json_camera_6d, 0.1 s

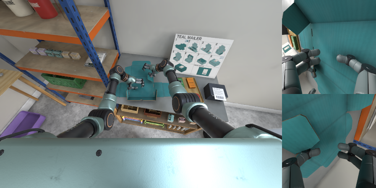R 48 -199 861, -54 -4 84, -70 -53 -48, 40, tips 0 -29 130, 12 28 131, -12 28 131. L -8 -56 794, 64 37 67, -76 32 56, 37, tips 0 26 128, 12 -28 131, -12 -28 130. Base. Head 0 60. Camera 688, 0 -50 -86
{"right": {"position": [0.048, -0.199, 0.861], "rotation": [-0.462, 0.847, -0.261, -0.703, -0.530, -0.475], "gripper": 0.040, "thumb": [0.000, -0.029, 0.130], "index": [0.012, 0.028, 0.131], "middle": [-0.012, 0.028, 0.131]}, "left": {"position": [-0.008, -0.056, 0.794], "rotation": [0.003, 0.874, -0.486, -0.764, 0.315, 0.562], "gripper": 0.037, "thumb": [0.000, 0.026, 0.128], "index": [0.012, -0.028, 0.131], "middle": [-0.012, -0.028, 0.130]}, "base": [0.000, 0.000, 0.000], "head": [0.001, 1.047]}

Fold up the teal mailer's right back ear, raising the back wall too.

{"right": {"position": [0.048, -0.197, 0.862], "rotation": [-0.351, 0.918, -0.183, -0.740, -0.392, -0.546], "gripper": 0.040, "thumb": [0.000, -0.029, 0.130], "index": [0.012, 0.028, 0.131], "middle": [-0.012, 0.028, 0.131]}, "left": {"position": [0.001, -0.041, 0.808], "rotation": [-0.003, 0.862, -0.507, -0.720, 0.350, 0.599], "gripper": 0.044, "thumb": [0.000, 0.033, 0.132], "index": [0.012, -0.028, 0.130], "middle": [-0.012, -0.028, 0.130]}, "base": [0.000, 0.000, 0.000], "head": [0.002, 1.047]}
